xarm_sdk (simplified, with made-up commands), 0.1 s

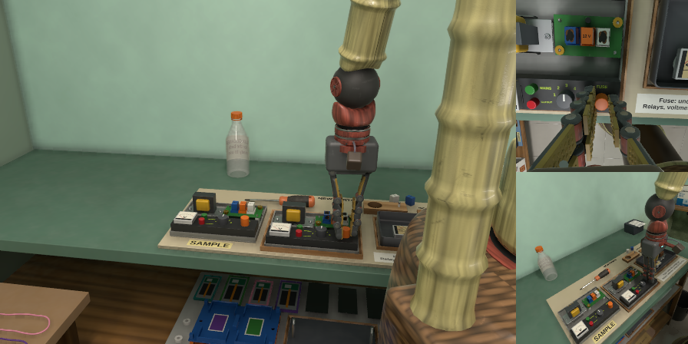R 454 61 945, -1 0 -100, -29 -96 1, 15. Base. Camera -277 392 1375, 91 -19 -37, -21 -98 -1
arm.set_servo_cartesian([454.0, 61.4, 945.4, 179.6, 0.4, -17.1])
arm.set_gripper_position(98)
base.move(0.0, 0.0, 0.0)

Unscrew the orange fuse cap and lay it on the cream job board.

arm.set_servo_cartesian([456.0, 60.2, 945.8, 180.0, 0.2, 11.7])
arm.set_gripper_position(3)
base.move(0.1, 0.0, 0.0)
